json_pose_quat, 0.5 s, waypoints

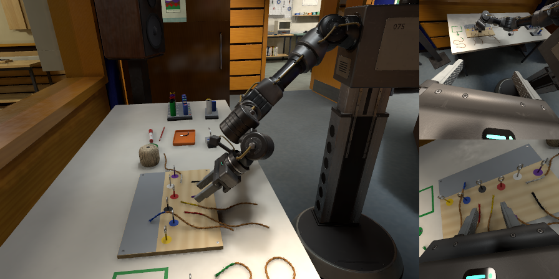R 487 -693 54, 0 -73 -68, -100 0 0, 50. L 540 59 447, -21 -82 -53, -96 28 -7, 110. Camera 1092 -618 492, -91 -7 -42, -6 100 -2
{"right": {"position": [0.487, -0.693, 0.054], "rotation": [0.282, 0.649, -0.647, 0.283], "gripper": 0.050}, "left": {"position": [0.540, 0.059, 0.447], "rotation": [0.369, 0.511, -0.711, 0.312], "gripper": 0.110}}

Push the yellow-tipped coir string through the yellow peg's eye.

{"right": {"position": [0.486, -0.703, 0.035], "rotation": [0.299, 0.613, -0.679, 0.272], "gripper": 0.020}, "left": {"position": [0.540, 0.060, 0.447]}}
